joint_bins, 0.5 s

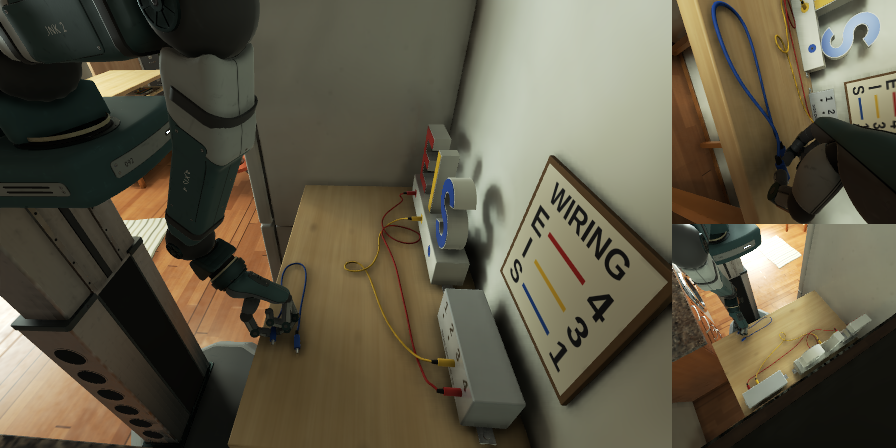R joints 22 73 137 -76 -45, 360 -136 20, 9 -50 -86, 98 22 -2, 2, tips 18 34 107, 19 57 107, 6 45 63. Torso joints 869. Base. Camera 503 -454 541, -5 78 -62, 100 5 -3

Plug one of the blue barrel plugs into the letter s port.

92 95 118 193 95 1 127 124 131 127 132 131 128 129 127 128 128 128 128
